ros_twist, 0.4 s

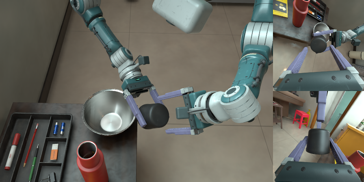R 311 -85 249, 88 45 -17, 48 -82 31, 72. L 326 -55 299, -36 -51 -78, -80 -26 54, 80. Camera 680 -139 876, -60 0 -80, -2 100 2

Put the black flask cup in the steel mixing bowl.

right_twist: {linear: {x: -0.048, y: -0.076, z: -0.077}, angular: {x: -0.05, y: 0.57, z: -0.13}}
right_gripper: {position: 0.060}
left_twist: {linear: {x: 0.020, y: 0.030, z: 0.046}, angular: {x: 0.00, y: 0.00, z: 0.00}}
left_gripper: {position: 0.080}
